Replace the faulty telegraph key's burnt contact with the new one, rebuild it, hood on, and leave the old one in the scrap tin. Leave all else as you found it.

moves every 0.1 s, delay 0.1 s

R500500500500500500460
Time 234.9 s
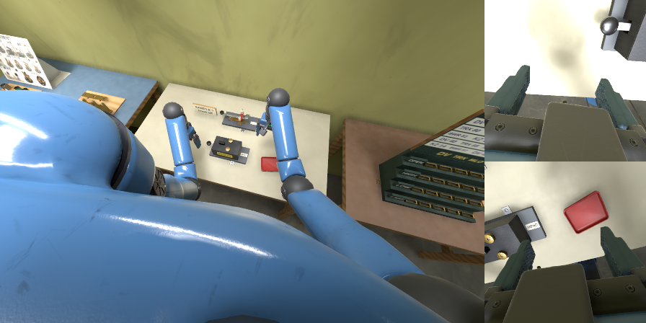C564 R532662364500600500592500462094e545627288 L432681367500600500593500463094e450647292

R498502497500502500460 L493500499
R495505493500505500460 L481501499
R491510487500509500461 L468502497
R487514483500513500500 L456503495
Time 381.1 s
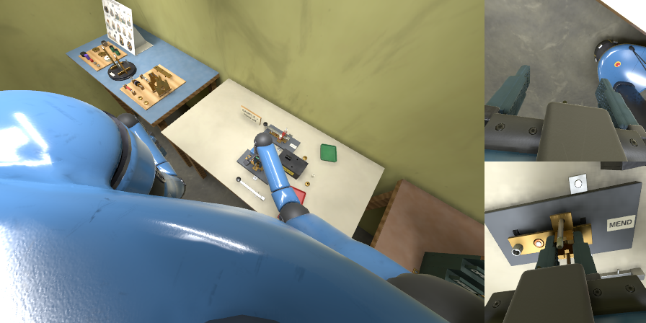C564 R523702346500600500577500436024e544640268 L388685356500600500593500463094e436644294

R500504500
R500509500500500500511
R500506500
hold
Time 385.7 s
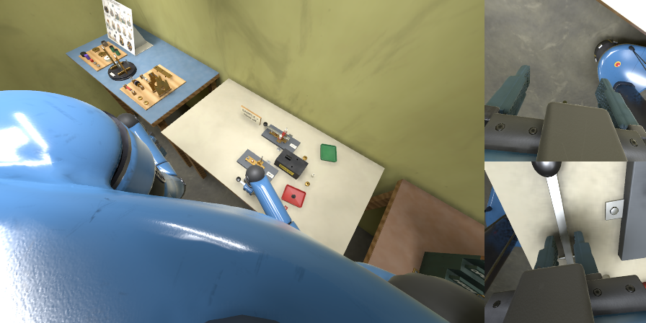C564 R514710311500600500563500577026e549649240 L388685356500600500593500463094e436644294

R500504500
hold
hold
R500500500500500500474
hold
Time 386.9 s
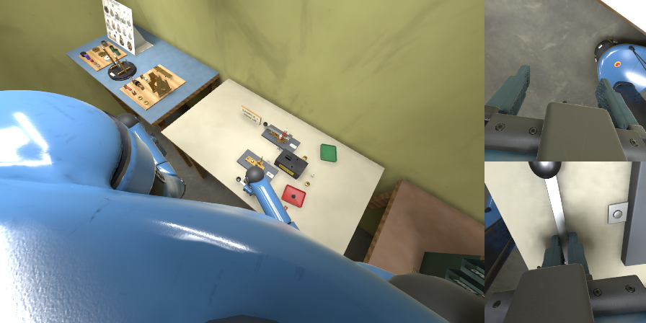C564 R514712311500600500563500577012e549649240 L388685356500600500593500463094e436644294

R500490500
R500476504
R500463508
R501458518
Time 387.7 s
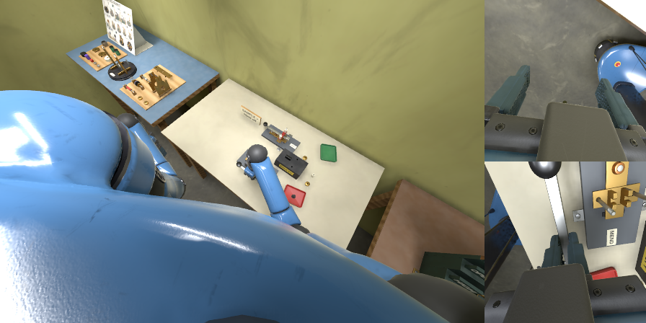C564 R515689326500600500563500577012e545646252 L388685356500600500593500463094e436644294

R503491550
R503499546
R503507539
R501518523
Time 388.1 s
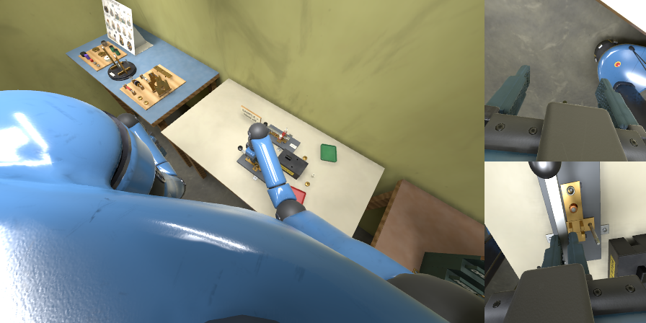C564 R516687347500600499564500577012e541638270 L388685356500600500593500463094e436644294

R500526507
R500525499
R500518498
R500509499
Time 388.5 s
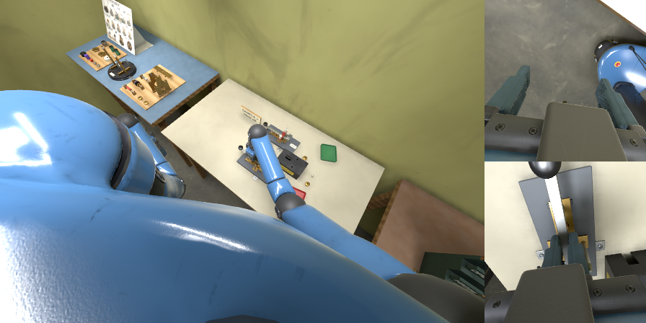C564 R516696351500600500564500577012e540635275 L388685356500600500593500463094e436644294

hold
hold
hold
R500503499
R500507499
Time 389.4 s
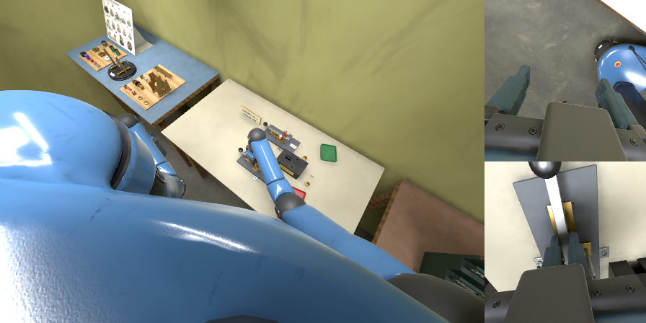C564 R516702351500600500564500577012e540635275 L388685356500600500593500463094e436644294

hold
hold
R500500499500500500511
hold
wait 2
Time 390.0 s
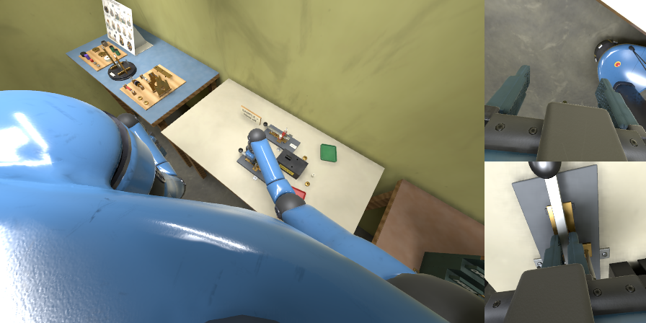C564 R516703351500600500564500577013e540635275 L388685356500600500593500463094e436644294

hold
hold
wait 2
R500491500
R500482500
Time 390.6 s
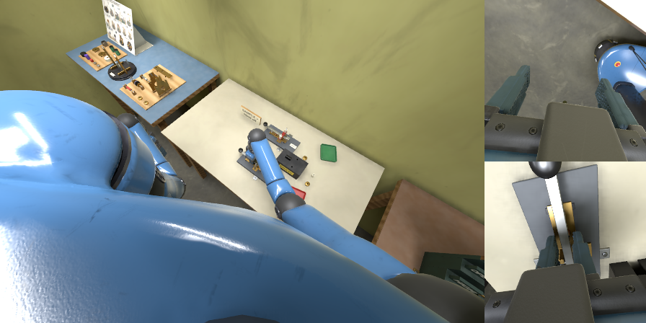C564 R516702351500600500564500577023e540635275 L388685356500600500593500463094e436644294

R500477500
R501474499500501500508
R502473497500507500500
R503475494500513500500
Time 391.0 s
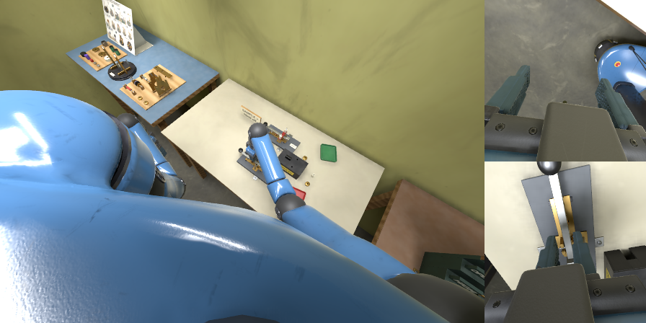C564 R517692351500600500566500575023e540636275 L388685356500600500593500463094e436644294

R505479490500516500500
R508483485499517500500
R511488479499517500500
R513493474500518500500
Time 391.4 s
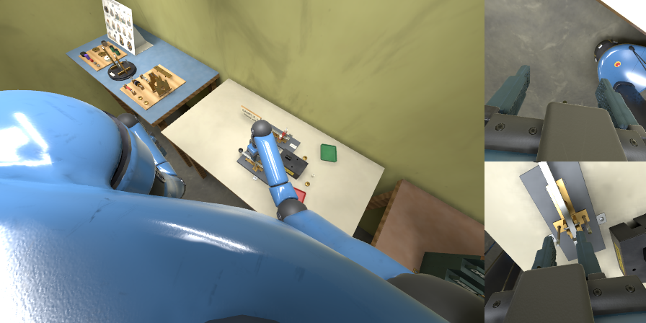C564 R519683346500600500582500557031e542638271 L388685356500600500593500463094e436644294

R515498470500518500500
R517501468500517500500
R518504465500517500500
R519507463499517500500
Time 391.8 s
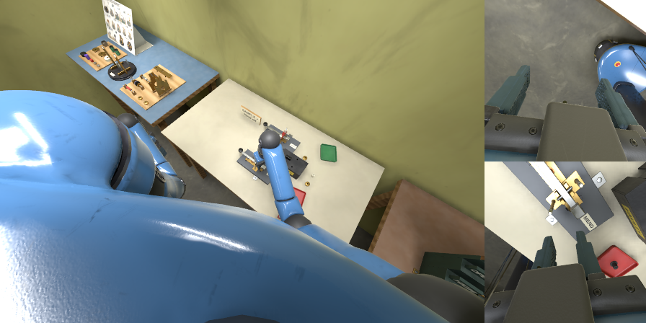C564 R526682332500600501595500532031e546644259 L388685356500600500593500463094e436644294

R520511462499517500500
R521513461500518500500
R520514460500518500500
R520515461499517500500
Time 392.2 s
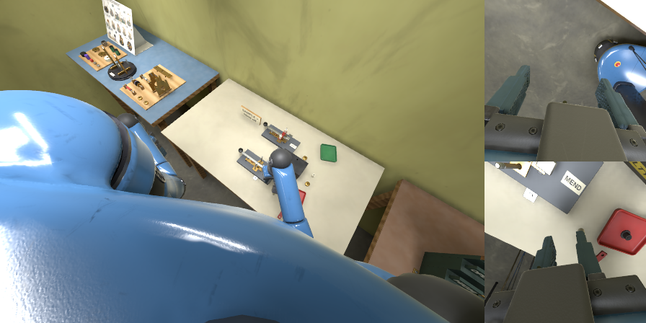C564 R535687315500600500600500505031e552649242 L388685356500600500593500463094e436644294

R520517462499517500500
R519517464500517500500
R518517466500517499500
R516516468500517499500
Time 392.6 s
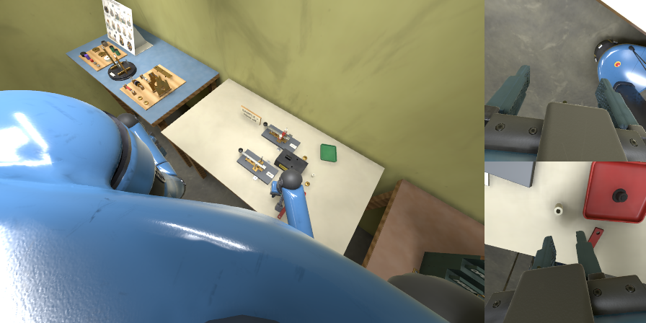C564 R544694298499600500598501479031e556650222 L388685356500600500593500463094e435644294

R514516472500517500500
R512515476500518500500
R510513481500518500500
R508510486500516500500
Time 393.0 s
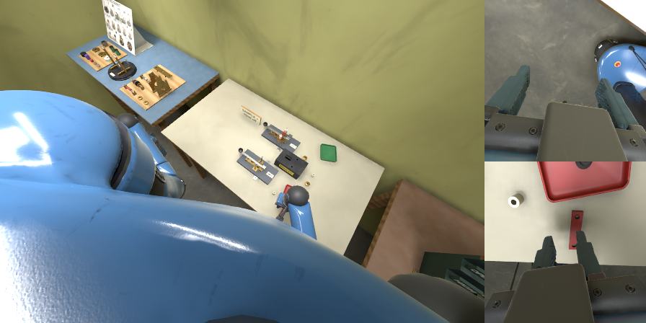C564 R550701286500600500588500453031e557647208 L388685356500600500593500463094e436644294

R504507491500514500500
R502505495500511500500
R501502498500506500500
R500500500
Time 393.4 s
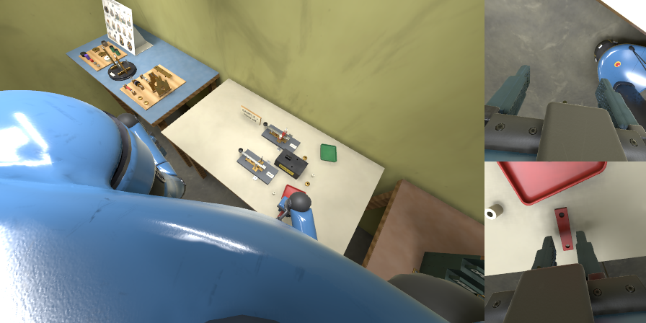C564 R552704283500600500577501437031e557646203 L388685356500600500593500463094e436644294

hold
hold
R500512501
R500523501
R500519501
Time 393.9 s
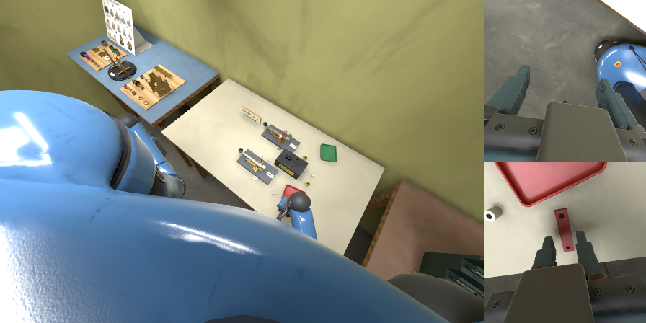C564 R552707283500600500577500436031e557646203 L388685356500600500593500463094e436644294

R500509500
R500503500
hold
hold
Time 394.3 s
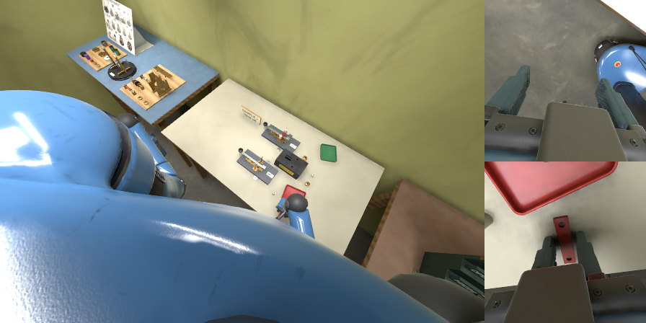C564 R552712283500600500577500436031e557646203 L388685356500600500593500463094e436644294

R500500499500500500469
hold
R500500500
hold
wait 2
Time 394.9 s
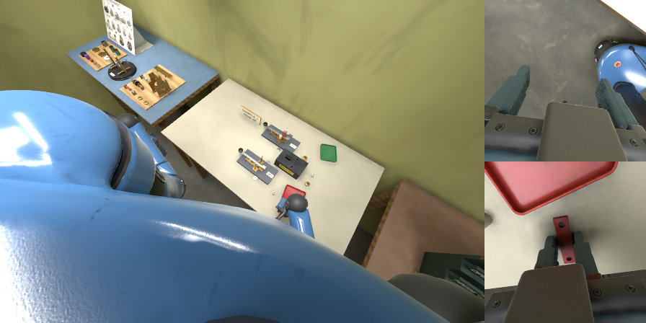C564 R552712283500600500577500436019e557646203 L388685356500600500593500463094e436644294

hold
hold
R500496500
R499491502
R495484511
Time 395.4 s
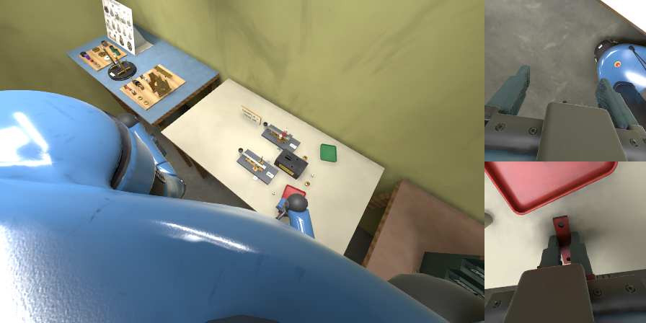C564 R552712283500600500577500436017e557646203 L388685356500600500593500463094e436644294

R490477523
R484475535
R481477541
R480479544
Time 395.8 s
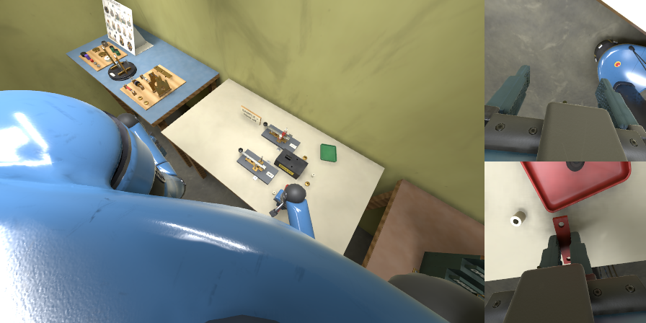C564 R547703293500600500577500436017e557649213 L388685356500600500593500463094e435644295

R479481545
R479482545
R479483545500500500500
R479484545
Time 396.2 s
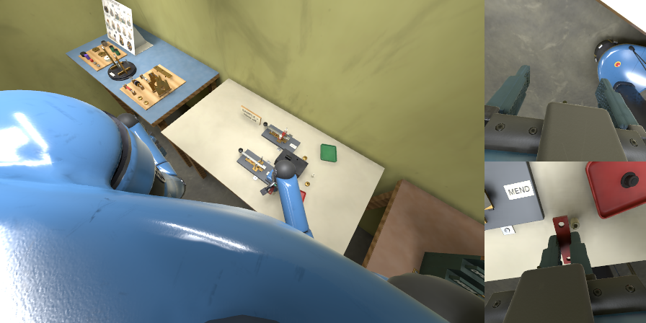C564 R538694312500600500577500436017e554650235 L388685356500600500593500463094e436644294

R479485546
R479488546
R479490545
R483495538
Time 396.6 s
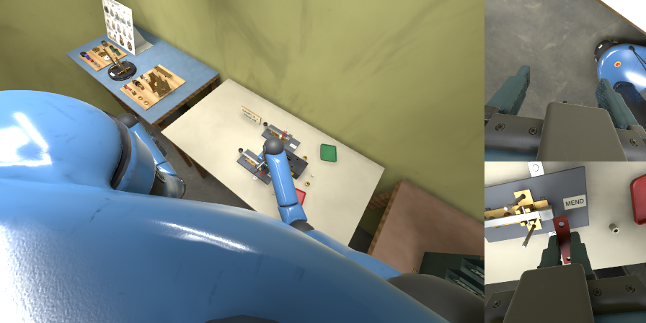C564 R529688333500600499577500436017e548645257 L388685356500600500593500463094e436644294

R487500528
R493503514
R498503503 L500499499
hold
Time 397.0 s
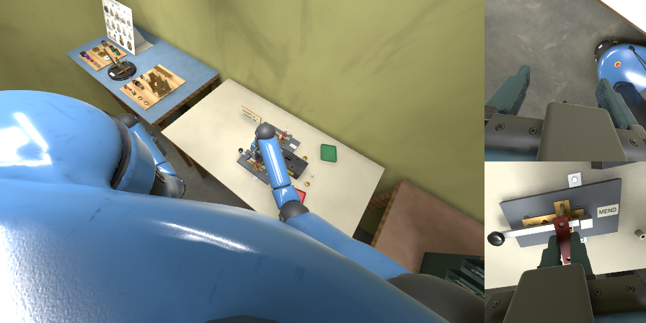C564 R523687346500600500577500436017e544639269 L388685356500600500593500463094e436644294

R501500499
hold
hold
R500505500
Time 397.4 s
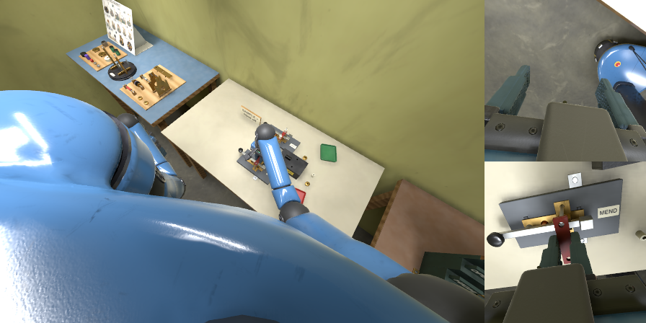C564 R523688346500600500577500436017e544639269 L388685356500600500593500463094e435644294

R500510500
R500511499
R500510499
R500506499
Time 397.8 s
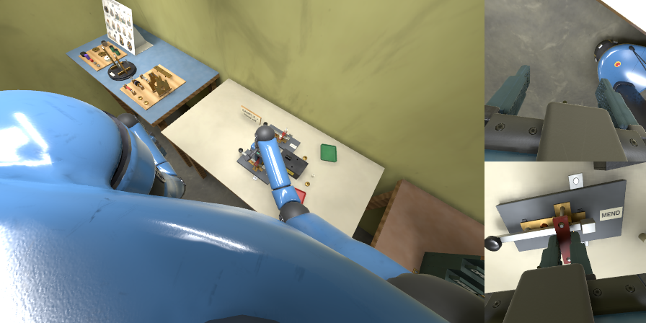C564 R523692346500600500577500436017e544640269 L388685356500600500593500463094e436644294

hold
R500500500
hold
R500501500
R500509500
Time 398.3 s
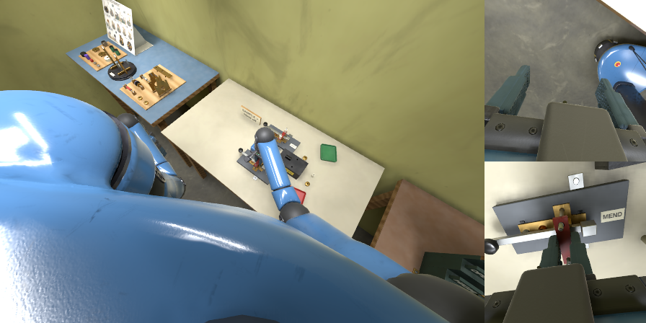C564 R523693346500600500577500436017e544640269 L388685356500600500593500463094e436644294

R499517500
R499515500
R500508500500500500511
R500503500
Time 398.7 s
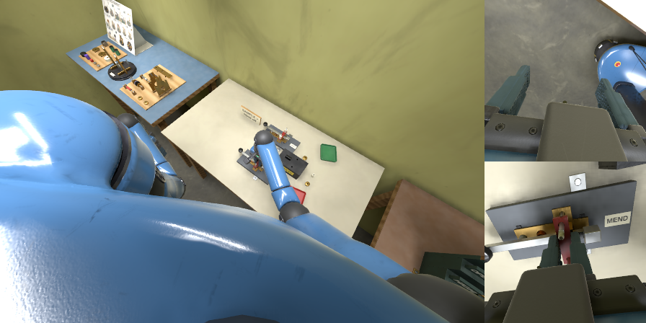C564 R523699346500600500577500436017e544640269 L388685356500600500593500463094e435644294

hold
hold
hold
hold
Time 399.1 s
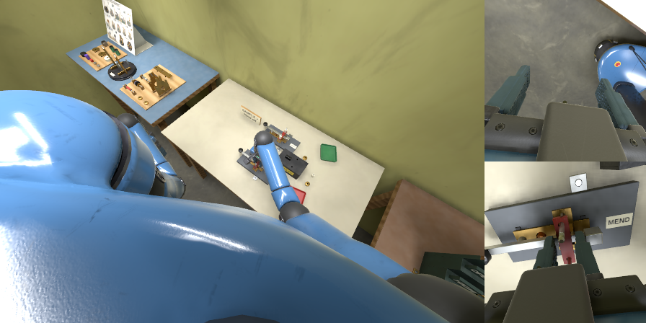C564 R523700346500600500577500436028e544640269 L388685356500600500593500463094e436644294

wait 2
R500492499
R500483499
R500477500
R500475500
